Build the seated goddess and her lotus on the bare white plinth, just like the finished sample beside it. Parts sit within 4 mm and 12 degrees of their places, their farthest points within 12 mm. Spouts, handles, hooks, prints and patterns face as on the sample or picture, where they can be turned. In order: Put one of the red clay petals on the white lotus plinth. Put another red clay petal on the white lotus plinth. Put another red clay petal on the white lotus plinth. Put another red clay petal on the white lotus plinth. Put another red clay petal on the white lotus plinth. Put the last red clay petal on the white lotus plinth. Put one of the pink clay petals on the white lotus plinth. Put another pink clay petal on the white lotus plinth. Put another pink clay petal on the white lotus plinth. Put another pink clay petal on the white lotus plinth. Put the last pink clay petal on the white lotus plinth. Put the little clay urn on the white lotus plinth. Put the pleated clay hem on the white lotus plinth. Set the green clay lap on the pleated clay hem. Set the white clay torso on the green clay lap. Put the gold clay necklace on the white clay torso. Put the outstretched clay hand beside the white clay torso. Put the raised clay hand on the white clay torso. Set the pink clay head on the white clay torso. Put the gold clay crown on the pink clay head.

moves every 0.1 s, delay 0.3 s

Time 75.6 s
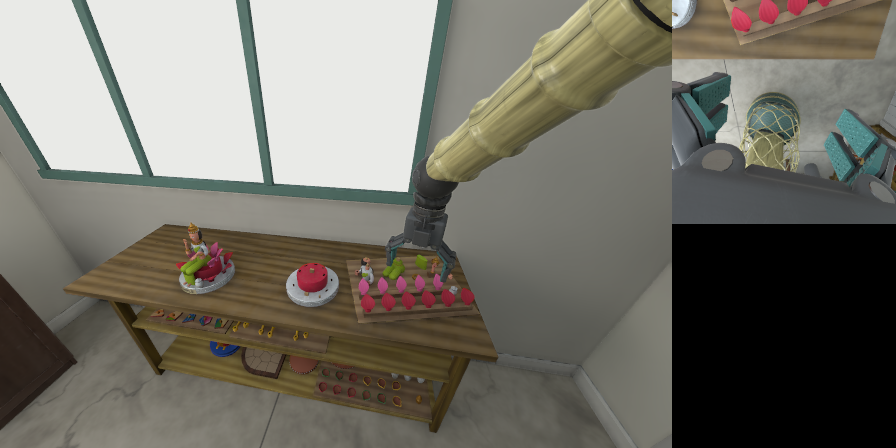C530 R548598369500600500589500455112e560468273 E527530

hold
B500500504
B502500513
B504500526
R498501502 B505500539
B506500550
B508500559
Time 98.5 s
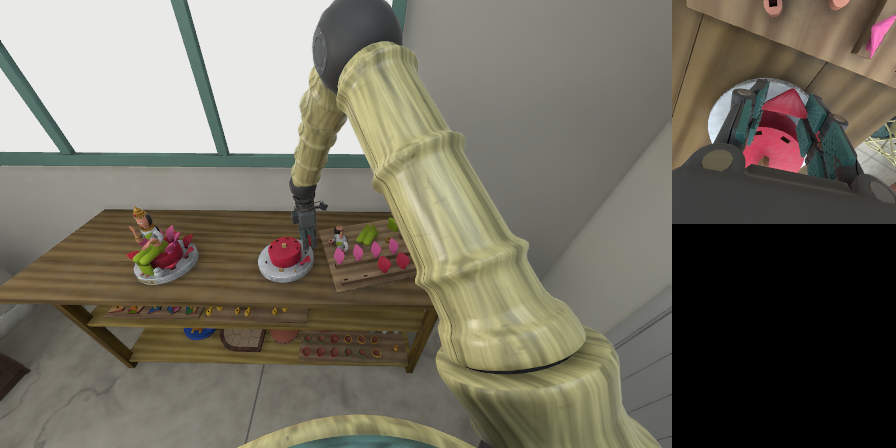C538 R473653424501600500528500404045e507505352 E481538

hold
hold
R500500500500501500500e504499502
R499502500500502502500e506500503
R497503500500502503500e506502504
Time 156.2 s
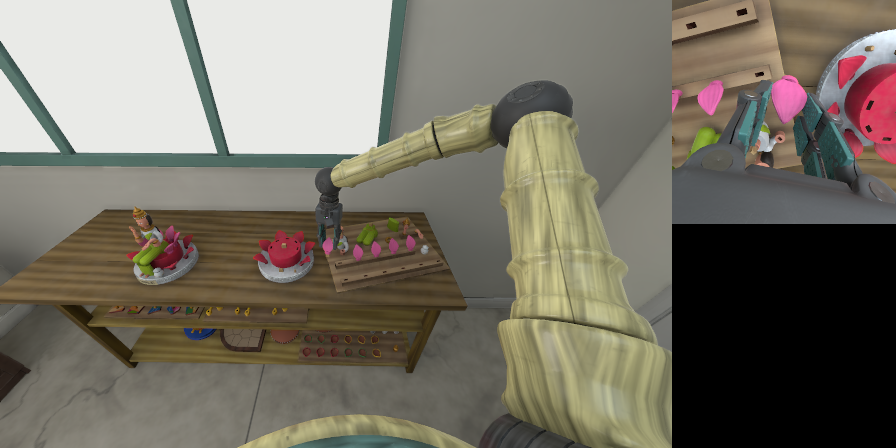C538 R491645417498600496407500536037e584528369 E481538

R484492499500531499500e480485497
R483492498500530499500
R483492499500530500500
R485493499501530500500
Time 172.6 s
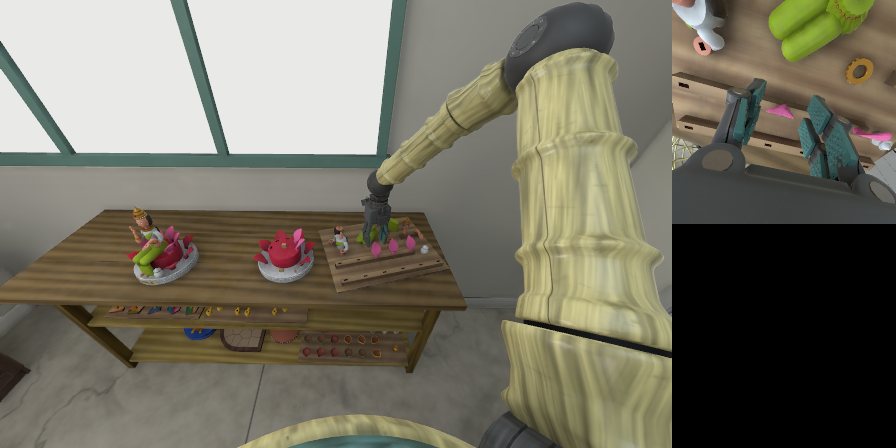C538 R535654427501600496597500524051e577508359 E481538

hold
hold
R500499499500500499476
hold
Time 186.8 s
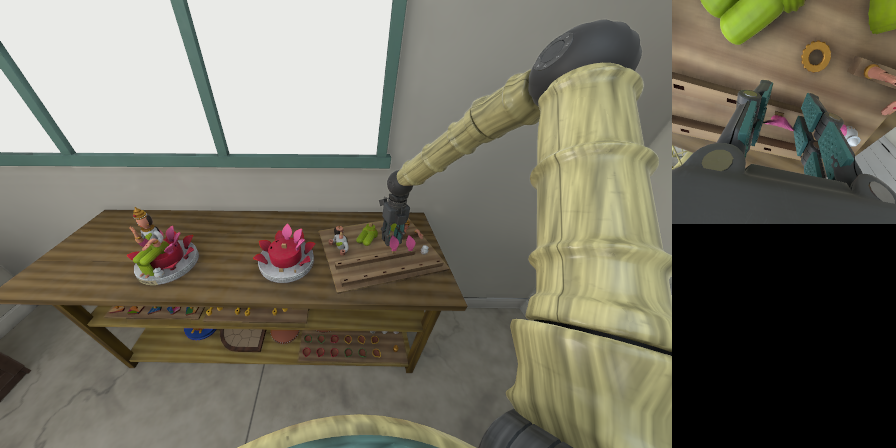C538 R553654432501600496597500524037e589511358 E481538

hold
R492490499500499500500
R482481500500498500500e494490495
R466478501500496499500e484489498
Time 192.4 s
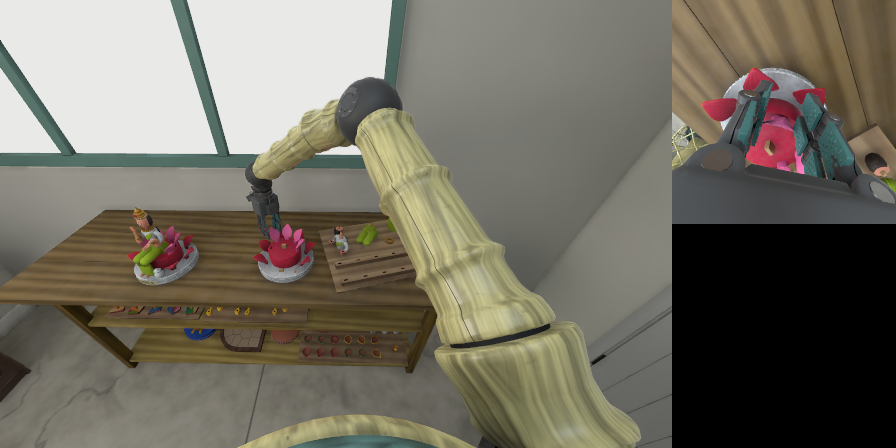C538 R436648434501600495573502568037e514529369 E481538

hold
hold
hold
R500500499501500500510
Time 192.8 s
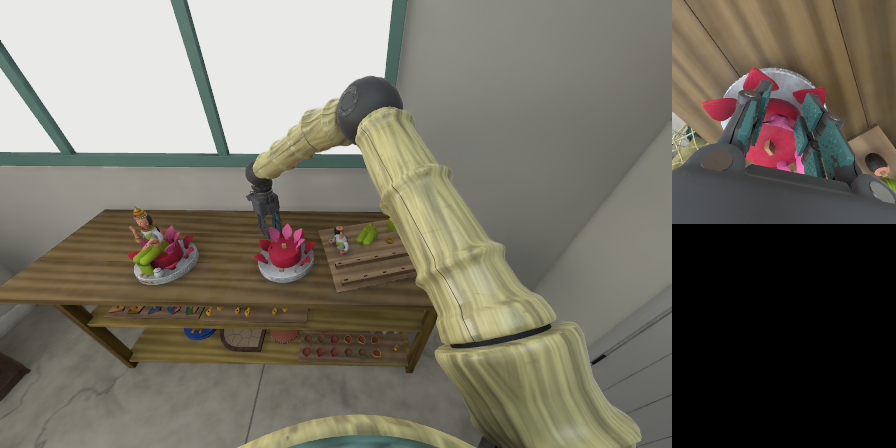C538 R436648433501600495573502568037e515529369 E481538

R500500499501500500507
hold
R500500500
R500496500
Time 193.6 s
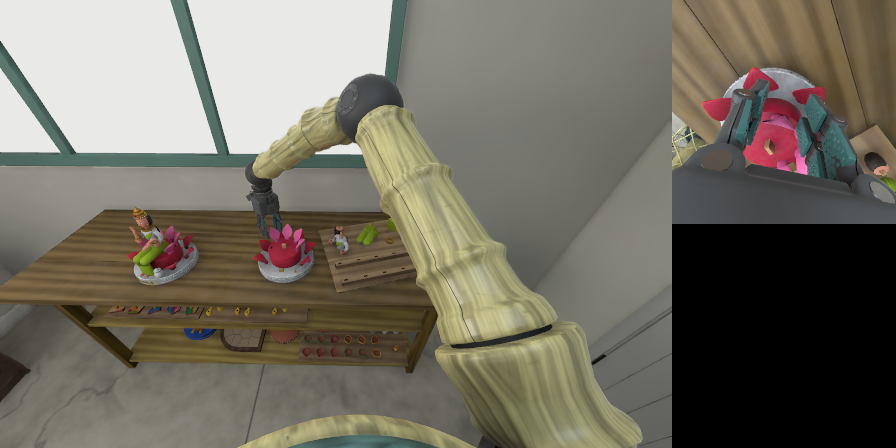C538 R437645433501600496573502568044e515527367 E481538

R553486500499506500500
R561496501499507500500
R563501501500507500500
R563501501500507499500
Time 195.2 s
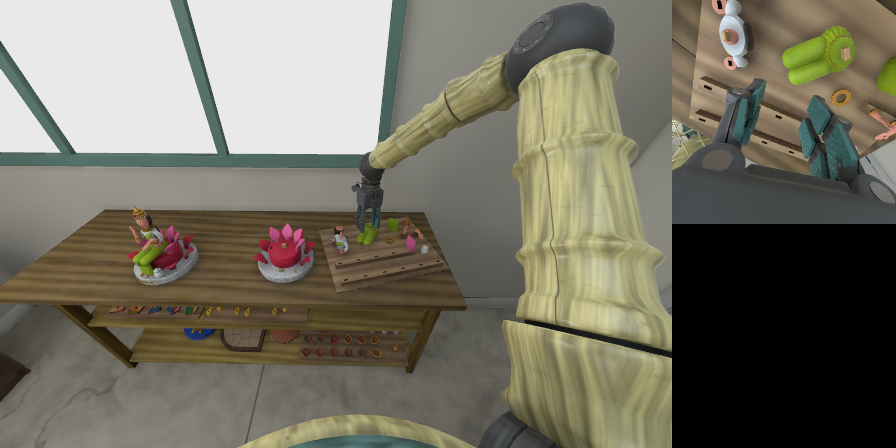C538 R532641435501600496593501538051e578507359 E481538

R549506501500506499500e527505492
R539506500500505499500
R528505500500503499500
R519504500500502499500
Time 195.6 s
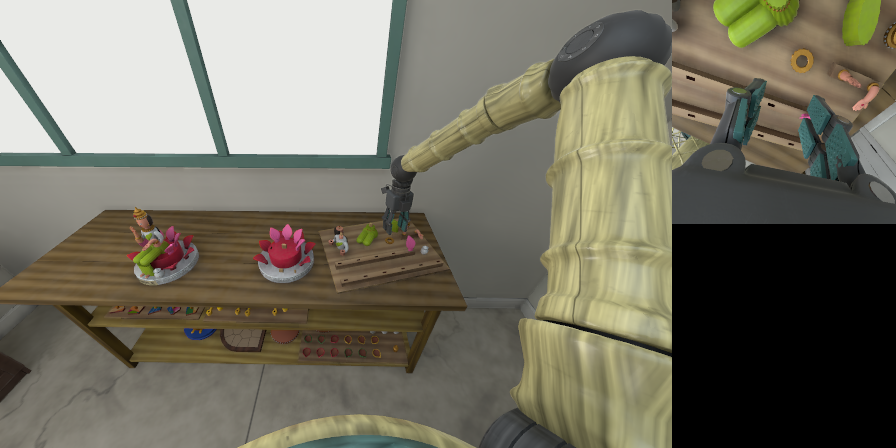C538 R557645436501600495596501529051e593510355 E481538

R513504500
R507503500
R502502500
hold
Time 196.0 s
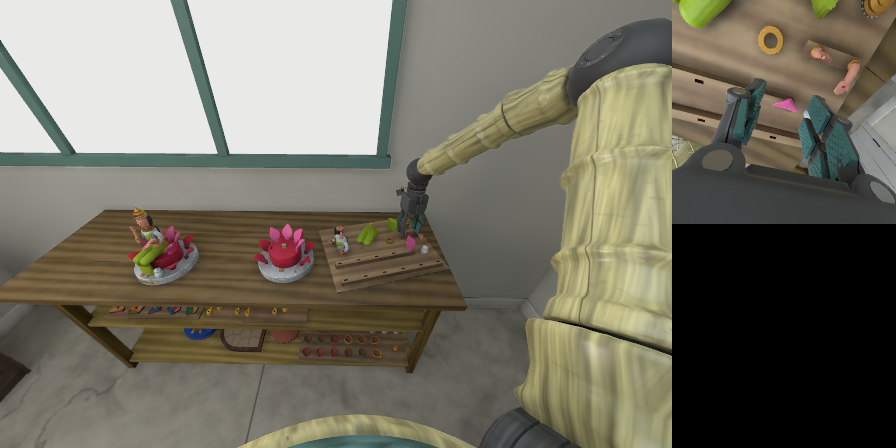C538 R570647436501600495597500524051e601512353 E481538

hold
hold
hold
hold
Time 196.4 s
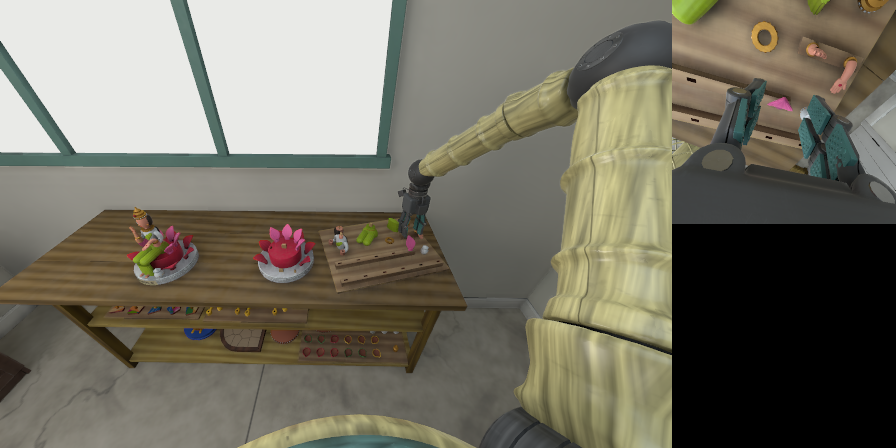C538 R570648436501600495597500524051e601512353 E481538

R499499499
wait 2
R499507500501501500500
R499516500502501500500
R499521500
R499521500
R500517500
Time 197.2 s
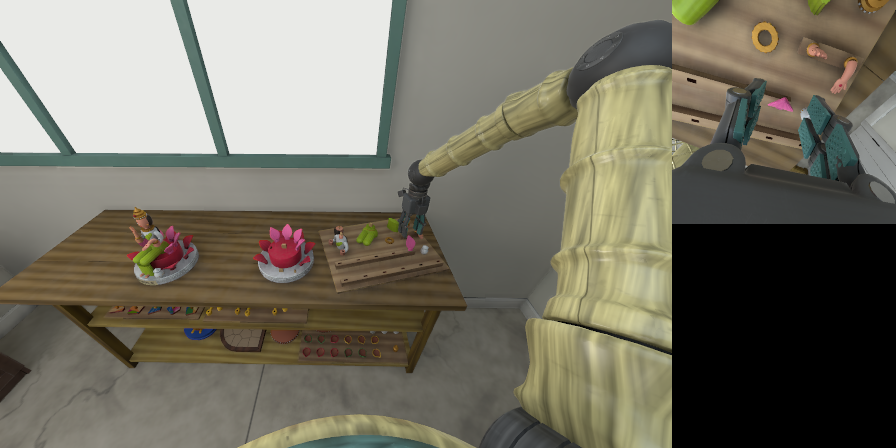C538 R570650436501600496597500523051e600513354 E481538

R500511500e500507504
R499505499e501504502
Re500501501
hold
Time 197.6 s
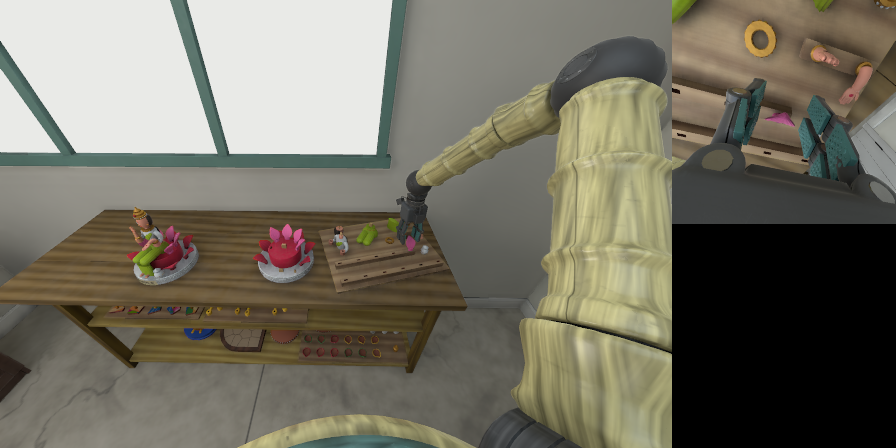C538 R570658436501600496597500523051e599516357 E481538

R500499499500500499475
hold
R499499500
hold
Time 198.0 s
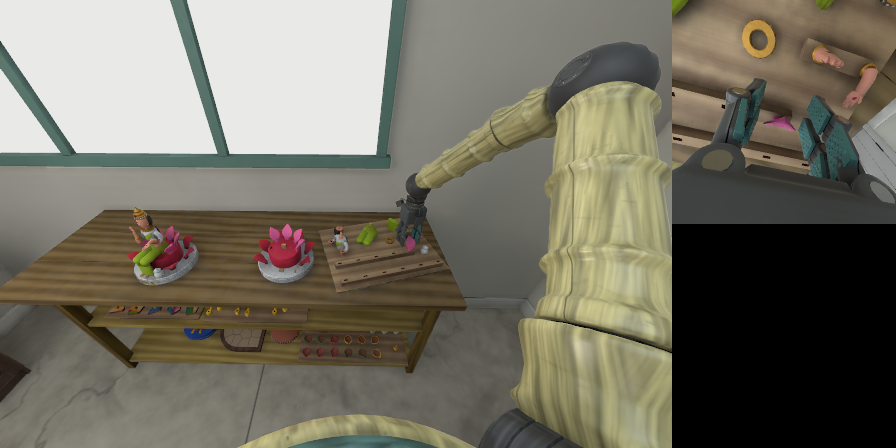C538 R570659436501600497597500523051e599517358 E481538

hold
hold
R499498500
R499496500
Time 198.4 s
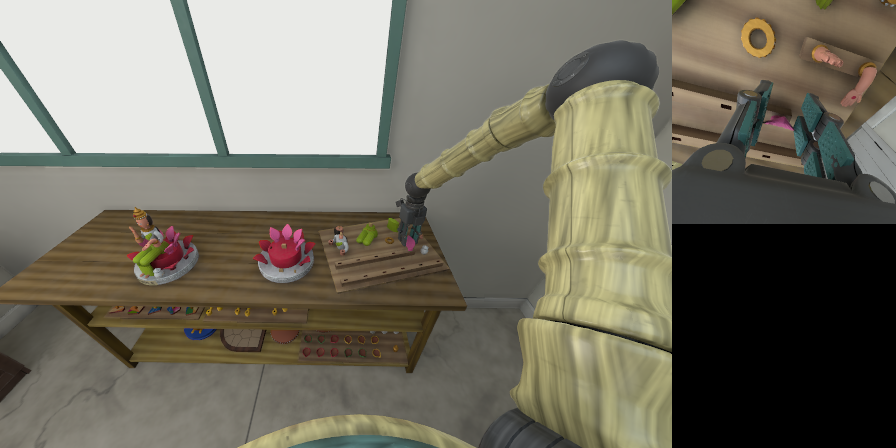C538 R570659436502600496597499524037e598517358 E481538

R499493500
R499491500
R499490500
R500490499
R500494499
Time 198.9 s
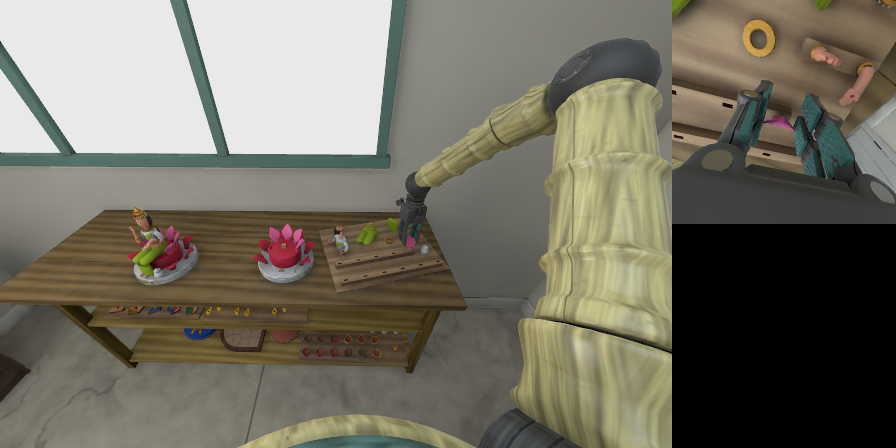C538 R570657436502600497597499524037e598516357 E481538

hold
hold
hold
R499499500
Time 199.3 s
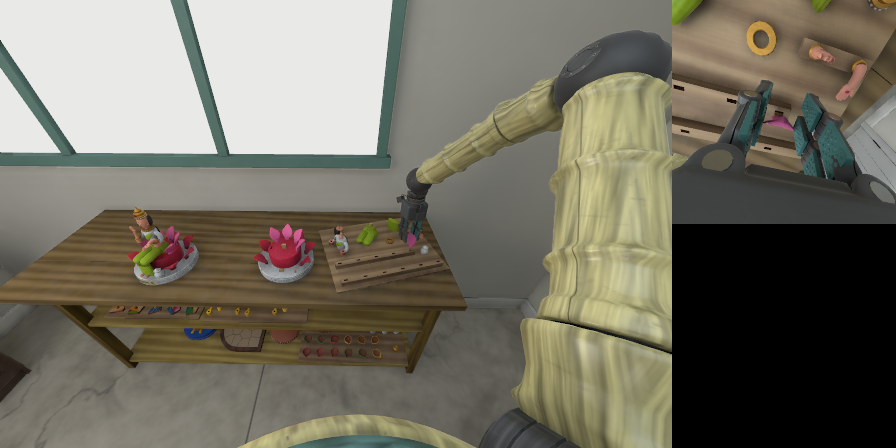C538 R570654436502600497597499523037e599514356 E481538

R496494499501499500500
R489485498500497500500e501493495
R476480497500494500500
R460481495500490500500
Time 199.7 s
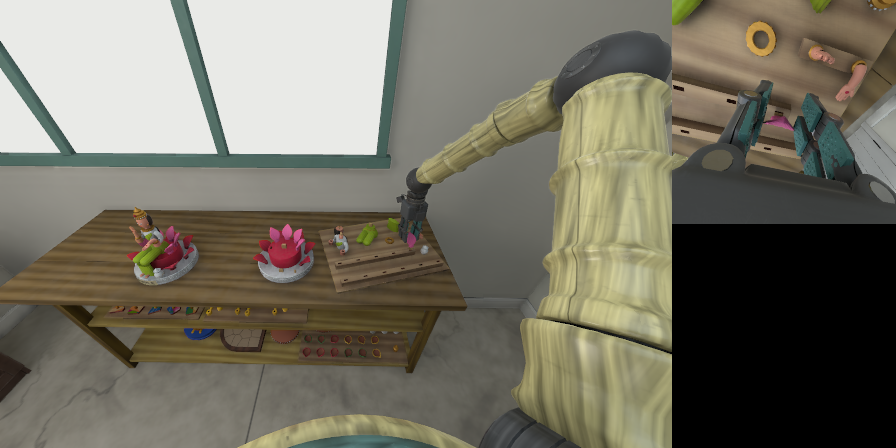C538 R570654436502600497597499524037e598514355 E481538

R447484493500486500500
R440485493500484500500e475491504
R438485492500483501500
R438485492499483501500
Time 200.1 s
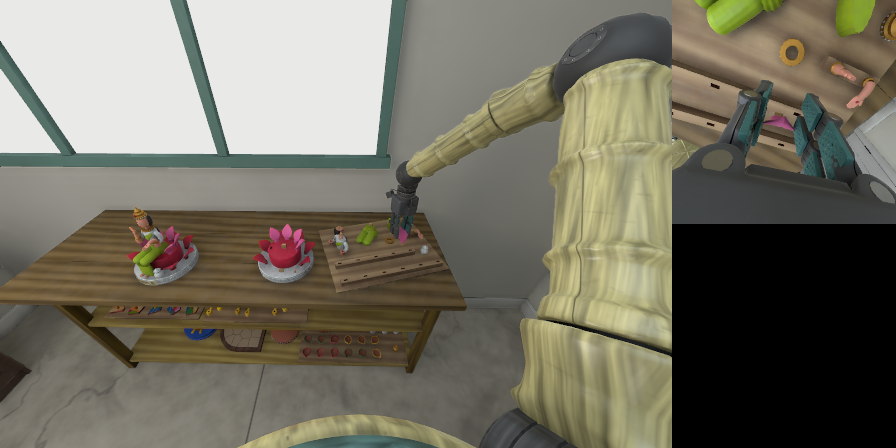C538 R557647434502600497594499535037e595510355 E481538

R438486493499483501500
R436486493500483501500e471497506
R437485493500483501500e472498505
R438485492500483501500e470499505
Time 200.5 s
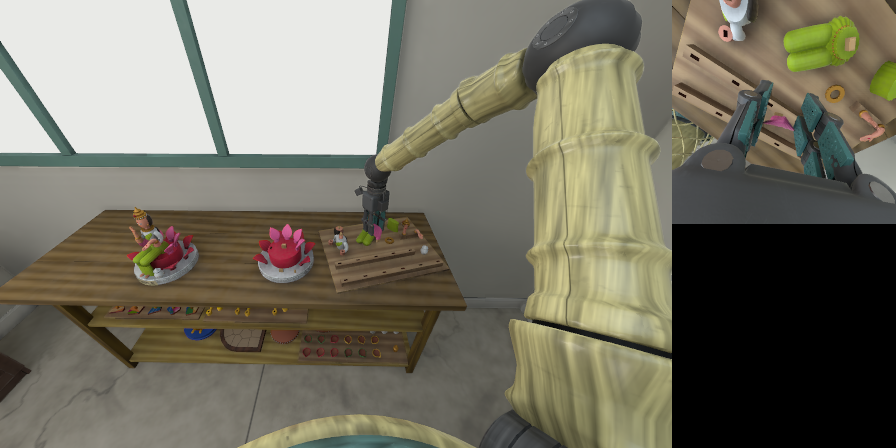C538 R530641431503600497582499558037e583506356 E481538

R438486492500483501500e469500505
R437486493500483500500e468501505
R437485493500484500500e467502505
R438486493500484501500e467503505
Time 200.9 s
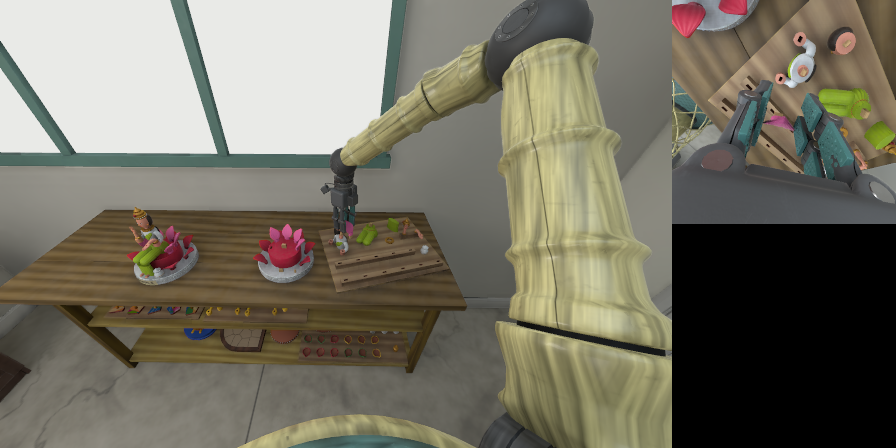C538 R502634428503600498564500577037e569504359 E481538

R438488492500483501500e465505505
R438491492500483501500e463508505
R437499492500483501500e460513507
R438509493500483500500e458519508
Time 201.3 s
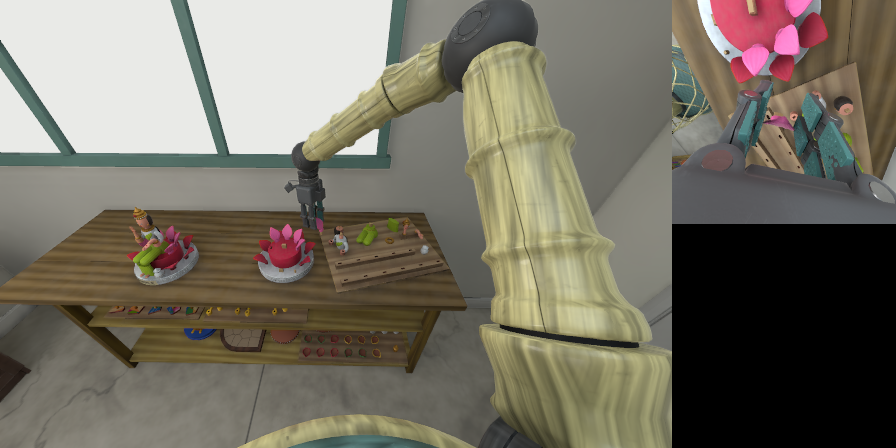C538 R475629424503600499543500590037e554505361 E481538

R442516494500484501500e459523509
R449517494500486501500e463522507
R459515495500489501500e470519505
R469514496501492501500e477517504
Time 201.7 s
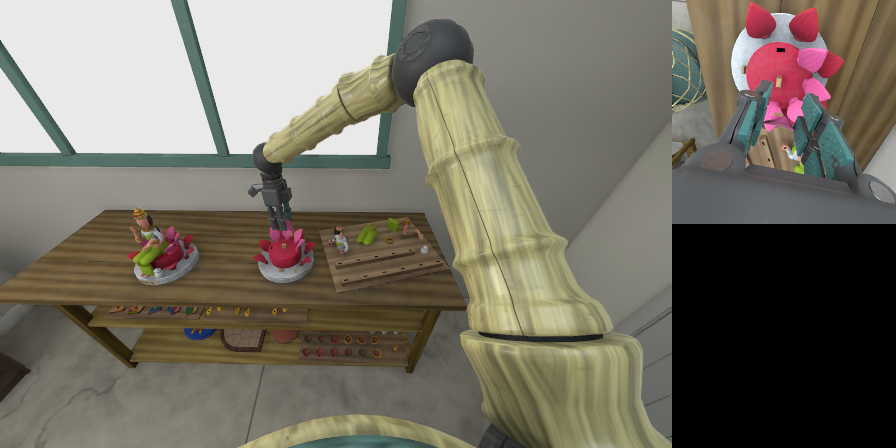C538 R448630421504600499518500598037e536511364 E481538

R480514498501495501500
R488513499500496500500
R493511499
R496509499
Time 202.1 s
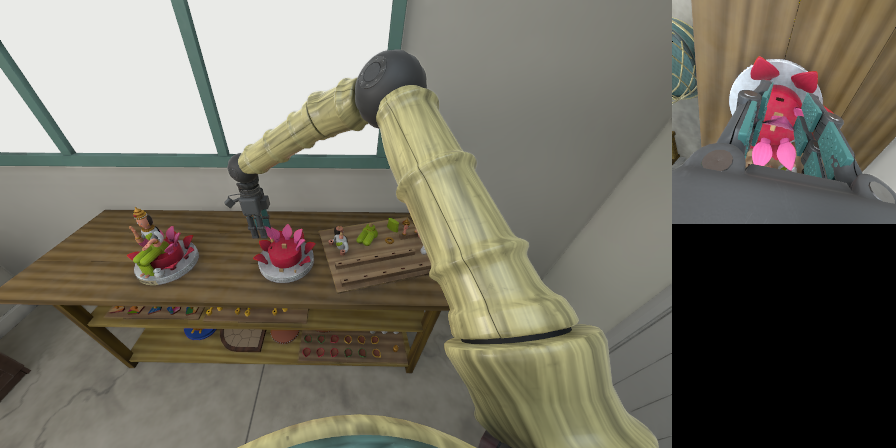C538 R431636419503600500502500600037e522520366 E481538

R498506499
hold
hold
hold
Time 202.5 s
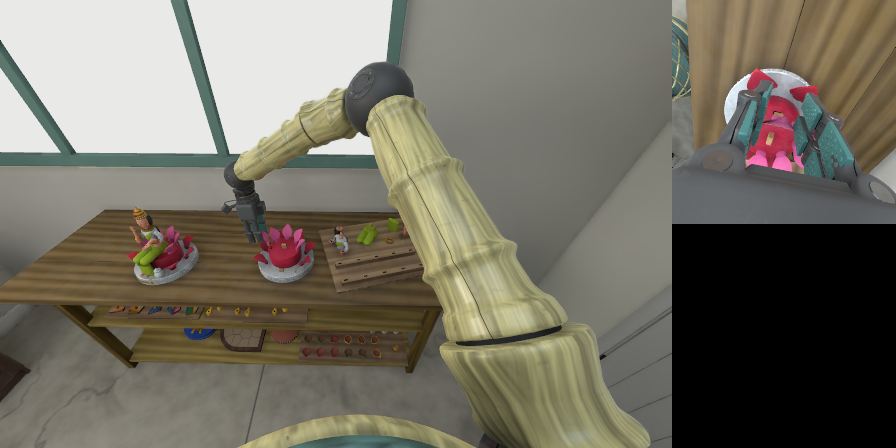C538 R428641418503600499500501600037e518524367 E481538

R500499500500499500500
R500500500
R502501499501500501500
R504502499501501501500
R505502499501501501500
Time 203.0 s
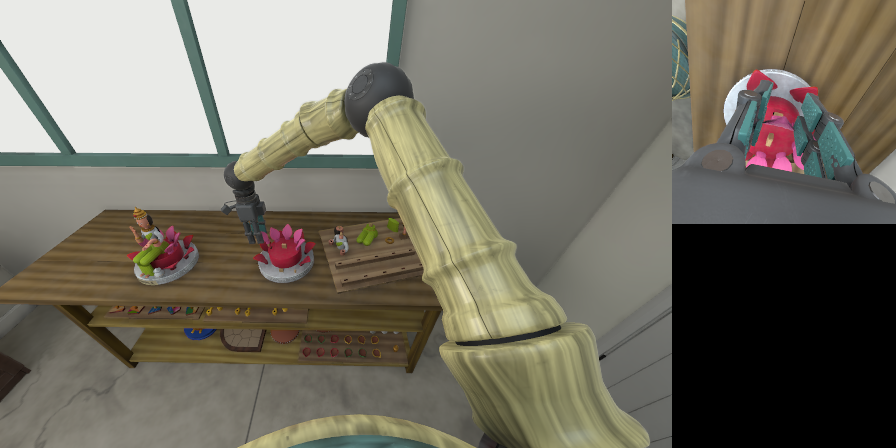C538 R428641418503600500499500600037e518524367 E481538

R504504499500501501500
R502505499
R500505500
R500505500
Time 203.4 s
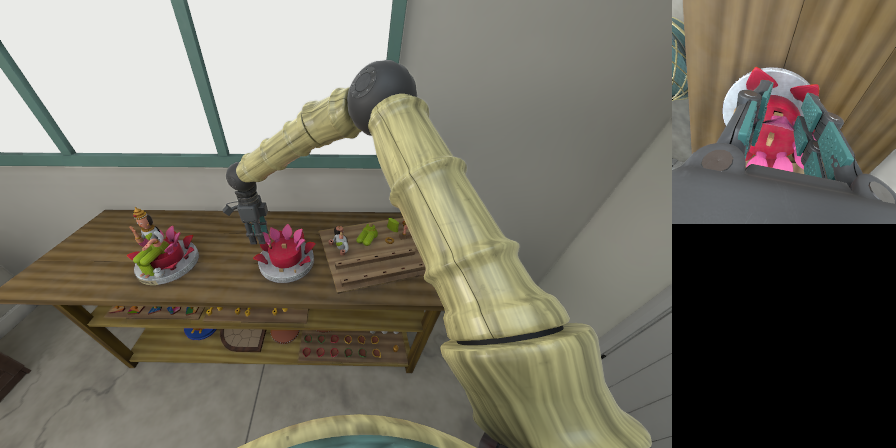C538 R430642418502600501500499600037e519523367 E481538

R500505500
R500506500
R500508500
R500509500
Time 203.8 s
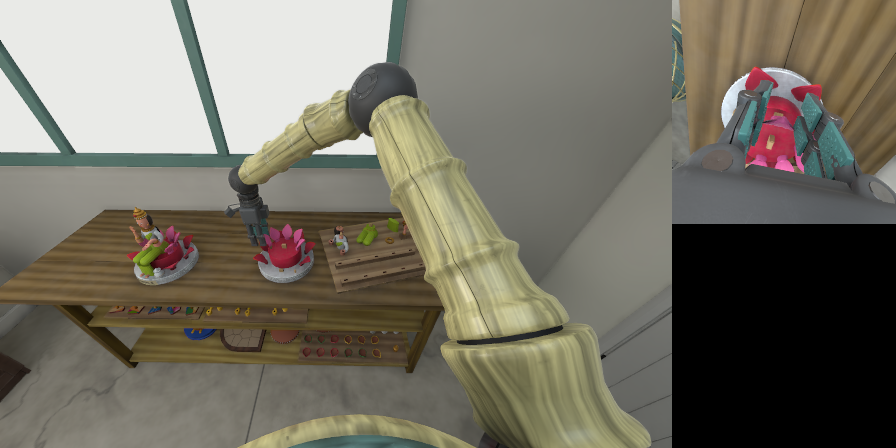C538 R430644418502600500500500600037e520524368 E481538

R500510500
R500511500
R500511500
R500511500
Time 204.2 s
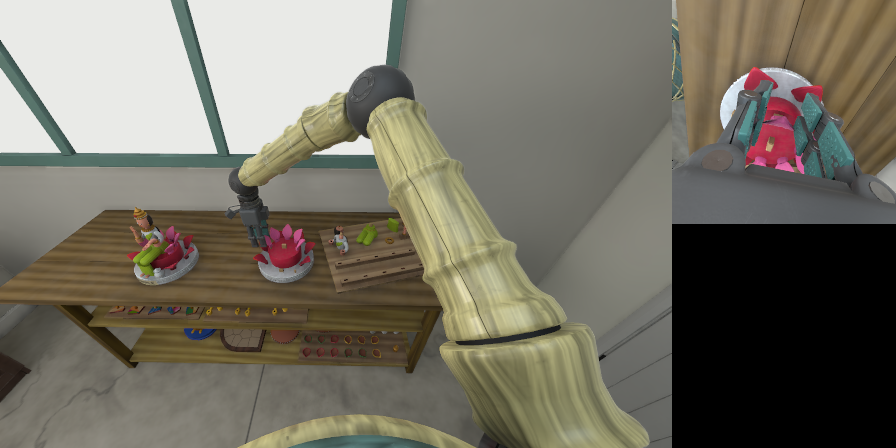C538 R430646418502600501500499600037e518525368 E481538

R500511500
hold
R500501500500500500500
hold
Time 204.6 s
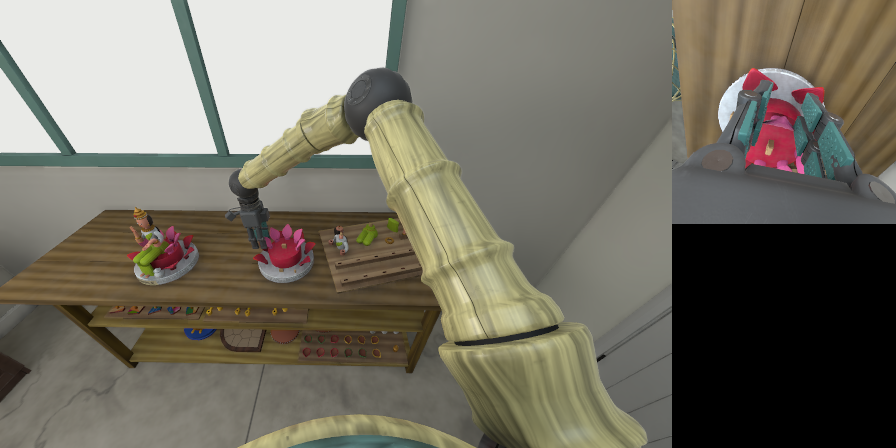C538 R430648418503600501500499600037e518526369 E481538

hold
hold
hold
hold
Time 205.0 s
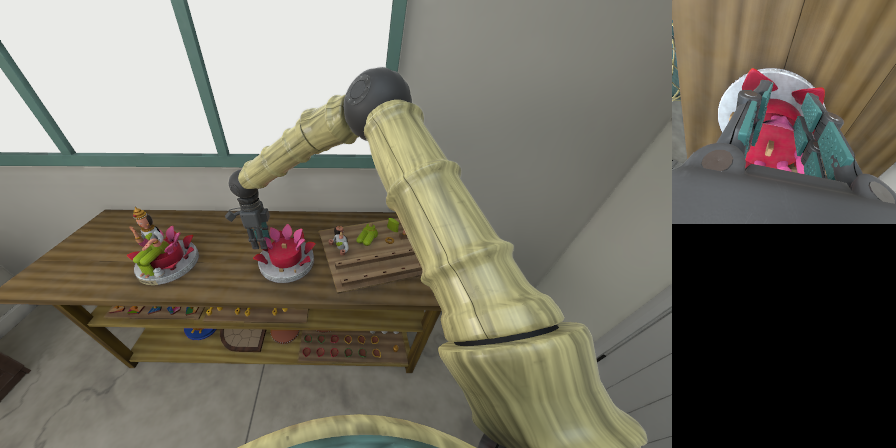C538 R430648418503600500500500600037e518526368 E481538

R500501500500500501510
R500501500500500501507
hold
hold
R500497499
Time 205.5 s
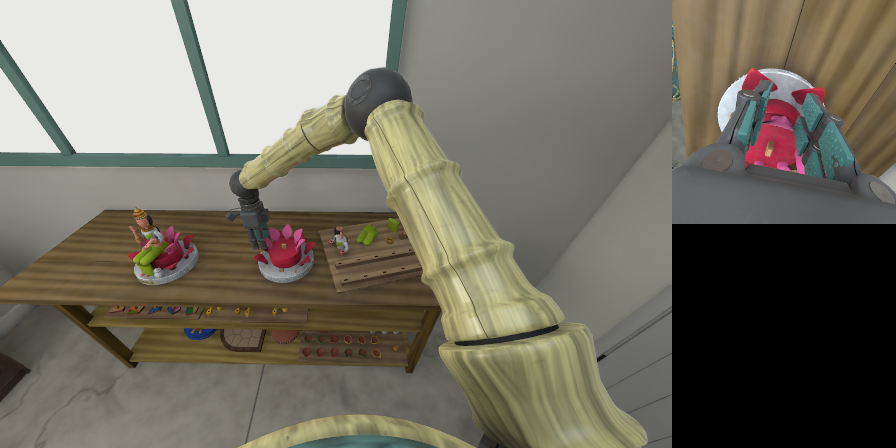C538 R430648418502600501501499600045e518526368 E481538

R501487499
R505476500500500500506
R521472501500499500500
R540475503500498500500
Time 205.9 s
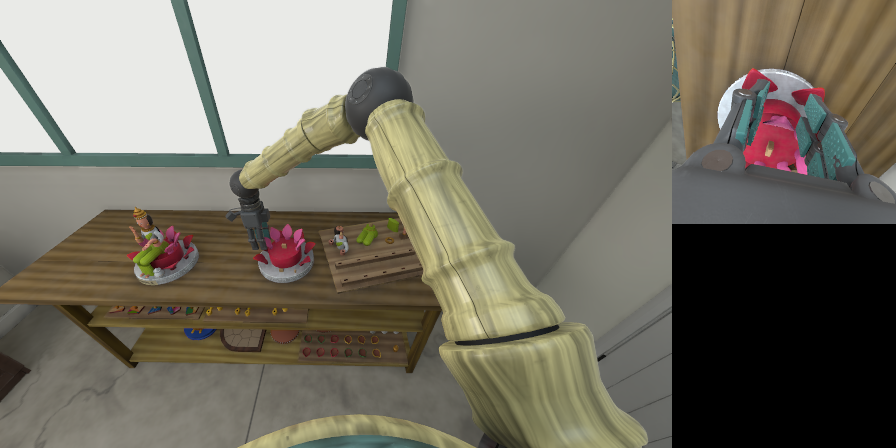C538 R430647418502600500501500600044e518526368 E481538

R556484505500498501500e550481499
R563494504500498501500e556486500
R566499504499497500500e556490499
R566499504499497499500e554492497
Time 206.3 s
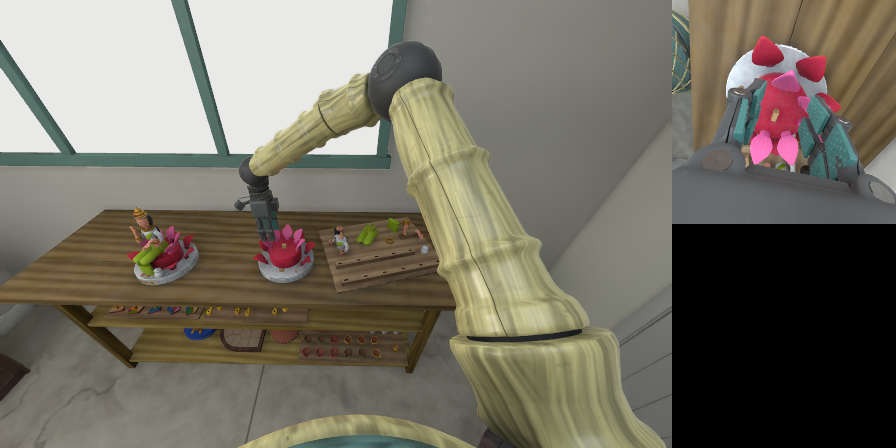C538 R446636419501600501498499600050e533515366 E481538

R565500504500497499500e553494496
R566503504500497500500
R566506505499497500500
R565508504499497500500e551504493
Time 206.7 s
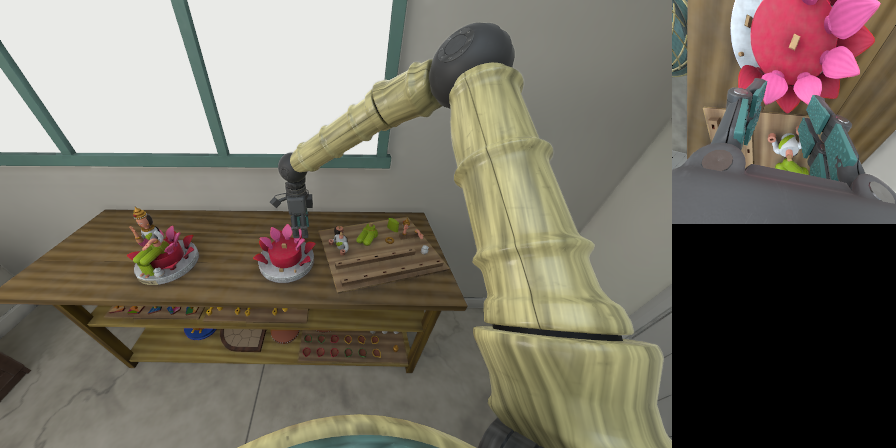C538 R471636421501600501495499600050e552512365 E481538

R564508504e551505491
R565508504500498499500e549506489
R566509504500497499500e548508488
R565509505500497500500e548510487
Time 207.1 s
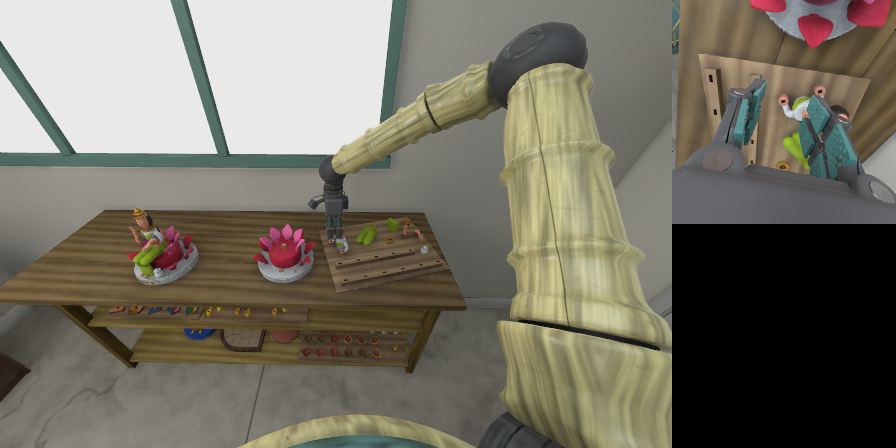C538 R500639423500600501490499600050e575512362 E481538

R565509504499497500500e547512486
R565509504500497499500e545512484
R565509504500497499500e544513482
R565508504500497500500e543515481
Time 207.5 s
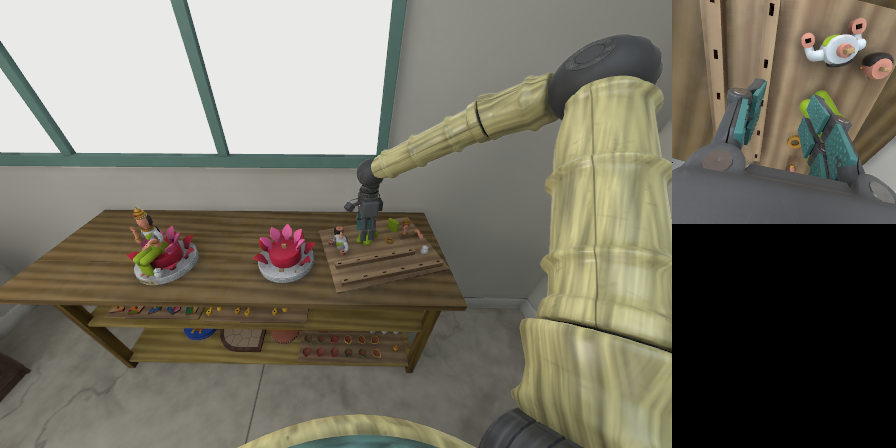C538 R532643426500600500485500599050e603517355 E481538

R563508504500498500500e540516481
R562508504500498499500e537516481
R555507504500498499500e531516484
R547507504500498499500e525514486
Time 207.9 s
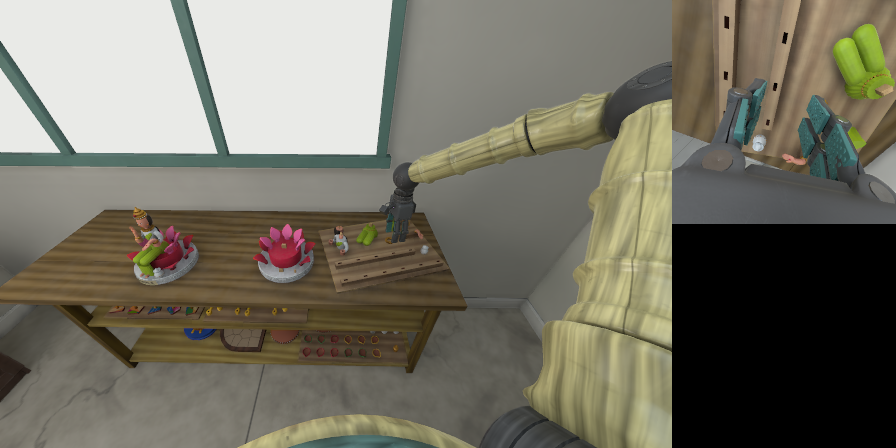C538 R558646428499600500482499598050e618522349 E481538

R534507502500498499500
R524507501
R515505501
R508503501
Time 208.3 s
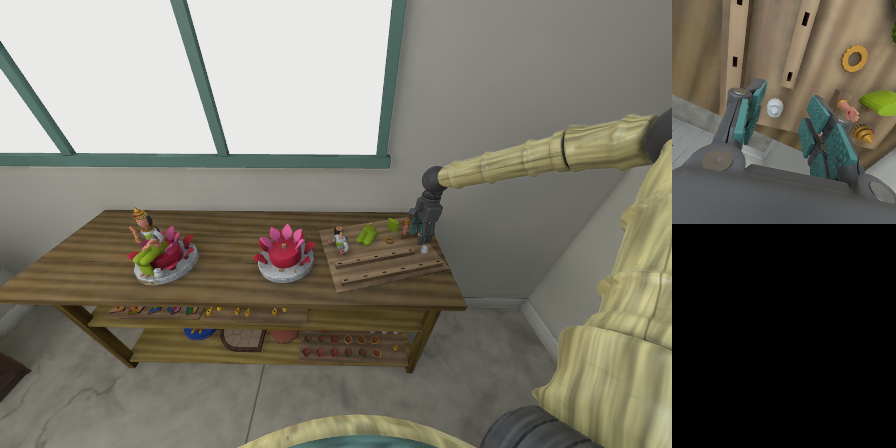C538 R582650429499600500478500598050e634530340 E481538

R503501500500499500500
hold
hold
R499499500
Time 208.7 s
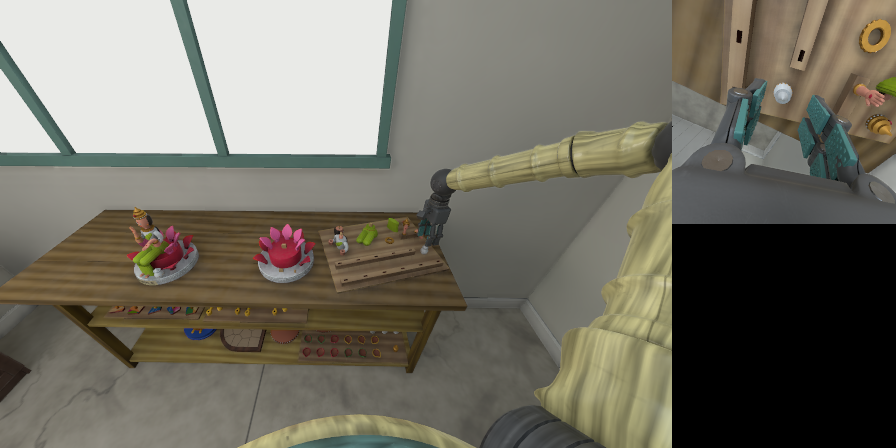C538 R587652430500600500478500598050e636531339 E481538

R499501500500501500488
R499507500
R499514499500500499500
R499519499
R499519499e498509507
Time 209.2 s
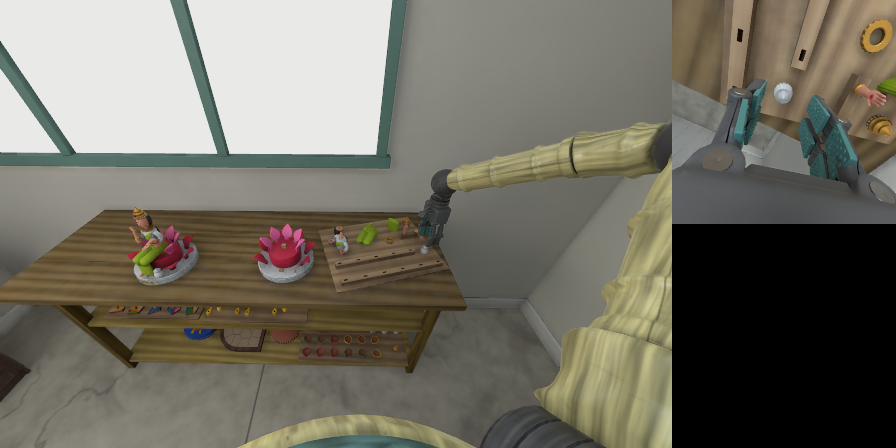C538 R587653430499600500478500598042e636532340 E481538

R500516499
R500511499
R499505499
R499501500
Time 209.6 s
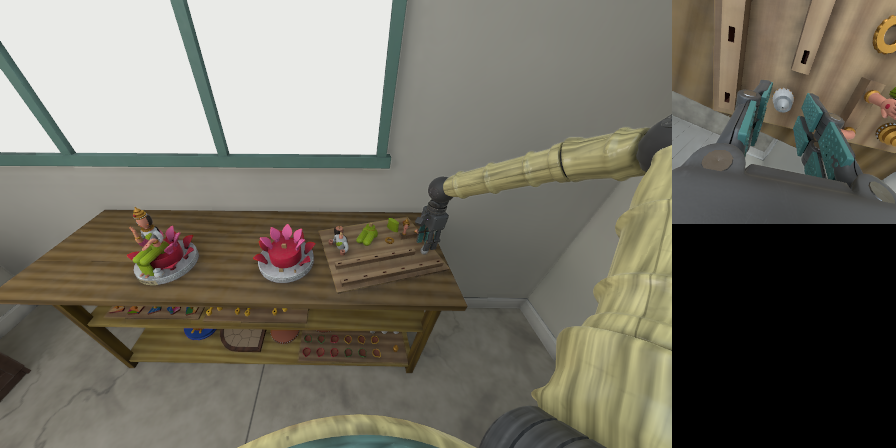C538 R587660430500600500478500597038e635534342 E481538

hold
R500499499500500500471
hold
R499499500
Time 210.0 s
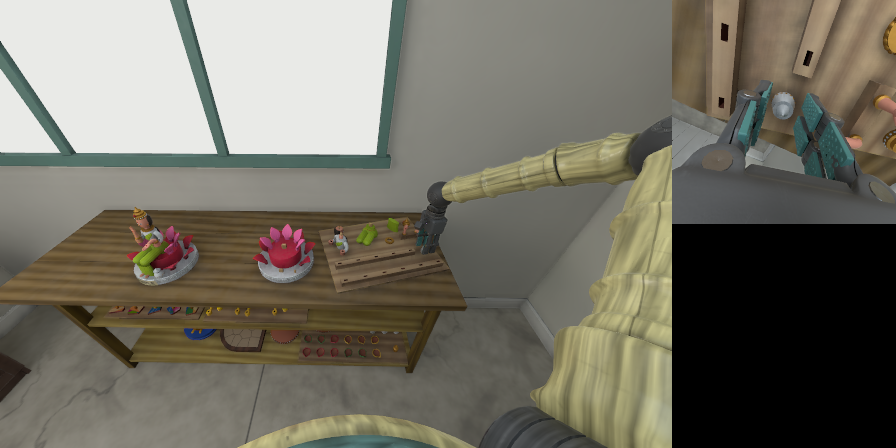C538 R587663430500600500478500597038e634536344 E481538

hold
hold
hold
R496488498
